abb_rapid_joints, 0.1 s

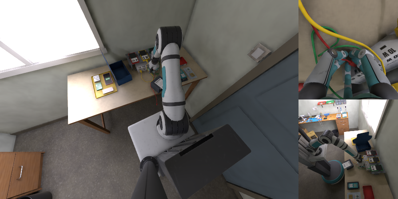R joints 20 49 92 4 22 -9, 671 -219 874, 27 -7 -96, 93 -25 28, 23, tips 0 -15 146, 14 -4 146, 12 12 146, -17 21 146, -15 -5 146. Torso joints 739. Base. Camera 0 157 1666, 41 -21 -89, -44 -90 0
MoveAbsJ [20.3,49.3,91.9,3.9,22.3,-8.8], vmax, fine, tool0;
g_MoveTo 23.3;
Set_thumb [0.0,-15.2,145.6];
Set_index [13.8,-4.3,145.7];
Set_middle [11.7,12.1,146.3];
Set_ring [-17.0,20.8,146.4];
Set_little [-14.7,-5.4,145.7];
Set_torso [739.1];
Set_base [0.0,0.0,0.0];

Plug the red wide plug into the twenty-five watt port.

MoveAbsJ [20.3,49.4,91.6,3.8,22.5,-8.6], vmax, fine, tool0;
g_MoveTo 3.7;
Set_thumb [0.0,-10.1,143.3];
Set_index [6.2,-1.9,141.4];
Set_middle [4.8,6.2,142.0];
Set_ring [-9.7,13.2,142.7];
Set_little [-6.6,-2.3,141.4];
Set_base [0.1,-0.1,0.0];
